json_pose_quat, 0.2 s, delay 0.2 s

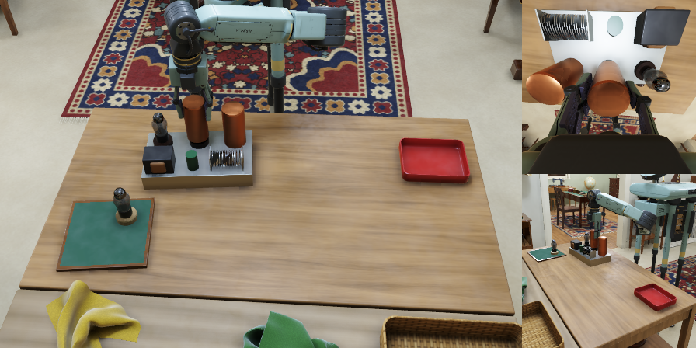R 589 -98 151, 0 -1 -100, -3 -100 1, 54. Base. Camera 1691 27 1081, -69 2 -73, 6 100 -3
{"arm": {"position": [0.589, -0.098, 0.151], "rotation": [0.003, 1.000, -0.017, -0.001], "gripper": 0.054}, "base": [0.000, 0.000, 0.000]}

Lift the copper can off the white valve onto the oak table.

{"arm": {"position": [0.592, -0.098, 0.227], "rotation": [0.003, 1.000, -0.016, -0.001], "gripper": 0.035}}
